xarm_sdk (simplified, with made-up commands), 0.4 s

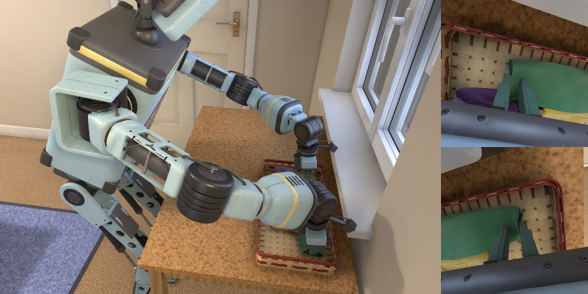R 626 -254 788, 13 14 -98, 0 -99 -14, 18. L 629 17 788, 13 -14 -98, -1 -99 14, 15. Base. Camera 435 -918 1561, -10 82 -57, 99 14 2
right.set_servo_cartesian([626.4, -253.9, 787.9, -171.6, -7.5, -0.9])
right.set_gripper_position(137)
left.set_servo_cartesian([629.1, 17.3, 787.9, 171.7, -7.4, 0.3])
left.set_gripper_position(114)
base.move(0.0, 0.0, 0.0)

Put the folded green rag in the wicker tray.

right.set_servo_cartesian([609.4, -261.4, 873.3, -179.4, -3.7, -0.1])
left.set_servo_cartesian([612.2, 25.9, 872.8, 179.3, -4.1, 0.0])
left.set_gripper_position(138)
base.move(0.0, 0.1, 0.0)
